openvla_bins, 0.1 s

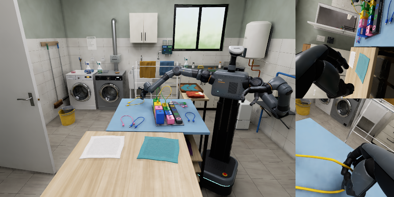R -71 12 2019, -19 95 25, -15 -28 95, 0, tips 15 41 106, 24 46 107, 6 44 67, -13 40 59. L 670 23 1157, -52 85 -12, 80 43 -42, 36, tips 17 -20 123, 26 -73 125, 6 -73 124, -15 -73 121. Base. Camera 736, 0 -94 -34

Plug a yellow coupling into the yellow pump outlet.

126 112 120 129 125 131 0 128 128 128 128 128 128 128 128 127 128 128 128 128 128 128 128 128 128 96 128 128 128 128 128 128 128 128 128 128 128 128 128 128 128
